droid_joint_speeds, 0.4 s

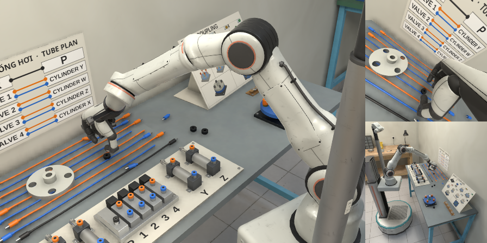R joints -31 33 90 -29 26 25, 687 363 80, 0 -1 -100, 96 29 -1, 28, tips 23 32 155, 23 101 157, 9 62 105, -14 57 94, -31 56 84. Torso joints 516. Base. Camera -376 625 880, 73 -39 -56, -50 -87 -4

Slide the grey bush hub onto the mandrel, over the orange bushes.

[-0.26, 0.42, -0.66, -0.02, 0.31, -0.05, 0.79, 0.000, 0.000, 0.000, 0.000, 0.000, 0.000, 0.000, 0.000, 0.000, 0.000, 0.000, 0.000, 0.000, 0.000, 0.000, 0.000, 0.000, 0.000, 0.000]
